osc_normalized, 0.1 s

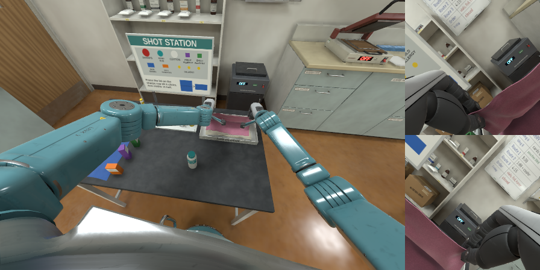R 695 -117 110, 41 4 -91, 91 8 41, 0, tips 14 42 125, 21 51 126, 4 49 125. L 687 101 104, 41 4 -91, -91 -8 -41, 0, tips 15 -39 125, 22 -50 126, 4 -46 125. Base. Camera 125 17 609, 61 14 -78, 22 -98 0

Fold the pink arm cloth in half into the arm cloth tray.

[-0.045, -0.002, -0.040, 0.001, 0.029, -0.001, 1.00, 0.000, 0.000, 0.000, 0.000, 0.000, 0.000, 0.000, 0.000, 0.000, -0.039, -0.001, -0.037, 0.002, 0.028, 0.000, 0.99, 0.000, 0.000, 0.000, 0.000, 0.000, 0.000, 0.000, 0.000, 0.000, 0.000, 0.000, 0.000]
